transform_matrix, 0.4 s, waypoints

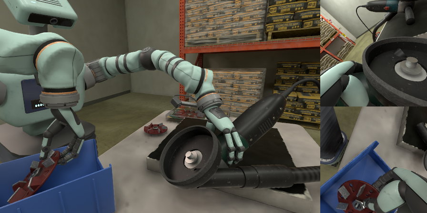R 493 -167 877, -25 -61 -75, 28 69 -66, 11, tips 13 27 104, 16 51 105, 3 51 105. L 775 86 840, 7 -8 -99, -87 48 -10, 56, tips 0 -6 103, 21 -73 105, 6 -76 105. Camera 857 -287 1066, -54 79 -27, 83 56 -3
right matrix: -0.926 0.282 -0.253 0.493 0.379 0.694 -0.612 -0.167 0.003 -0.662 -0.749 0.877; gripper: 0.011; thumb: 0.013 0.027 0.104; index: 0.016 0.051 0.105; middle: 0.003 0.051 0.105
left matrix: -0.482 -0.874 0.070 0.775 -0.875 0.476 -0.084 0.086 0.040 -0.102 -0.994 0.840; gripper: 0.056; thumb: 0.000 -0.006 0.103; index: 0.021 -0.073 0.105; middle: 0.006 -0.076 0.105

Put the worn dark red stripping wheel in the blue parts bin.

right matrix: -0.925 0.253 -0.284 0.491 0.380 0.617 -0.689 -0.170 0.001 -0.745 -0.667 0.819; gripper: 0.000; thumb: 0.017 0.059 0.088; index: 0.017 0.030 0.096; middle: 0.004 0.041 0.100
left matrix: -0.478 -0.876 0.071 0.775 -0.877 0.472 -0.086 0.087 0.042 -0.104 -0.994 0.843; gripper: 0.041; thumb: 0.012 -0.052 0.090; index: 0.018 -0.045 0.100; middle: 0.005 -0.058 0.102
